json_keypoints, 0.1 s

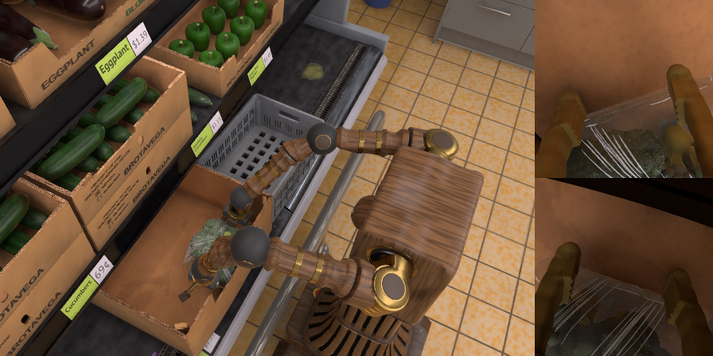R 532 66 58, 16 -3 -99, -99 0 -16, 70. L 517 284 49, 17 -16 -97, 99 4 17, 70. Camera 112 780 1493, 23 -54 -81, -89 -45 4
{"right": {"points": [512.9, 68.8, 176.4, 576.5, 66.0, 65.0, 487.1, 65.6, 50.8]}, "left": {"points": [496.8, 302.9, 165.3, 561.7, 285.7, 56.1, 472.8, 282.0, 41.1]}}

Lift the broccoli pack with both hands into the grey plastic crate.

{"right": {"points": [514.5, 77.5, 210.8, 578.0, 77.3, 99.4, 488.9, 77.1, 85.2]}, "left": {"points": [500.9, 294.7, 200.1, 564.5, 274.8, 90.6, 475.8, 272.3, 76.4]}}
